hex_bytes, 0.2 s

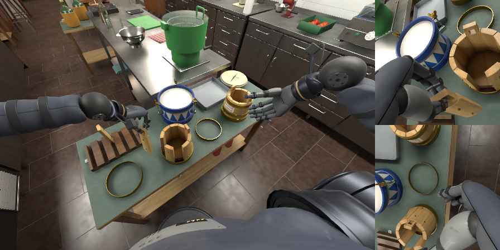R 222 349 357, -87 45 19, 48 83 27, 96, tips 15 -12 123, 21 106 124, 4 106 125, -13 107 122, -28 104 102. L -186 469 332, -5 100 -5, -53 -7 -84, 6, tips 15 -36 124, 23 -58 125, 7 -57 126, -10 -43 56, -22 -42 51. Base. Head -14 53. Camera 1525, 0 80 60, 100 0 0

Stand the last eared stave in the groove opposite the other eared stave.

80080080080080080000080080080080080080080080080080080080080080080097873A8AF8107D0B76FFF800800800800800800800800800800800800800800800800800800800800
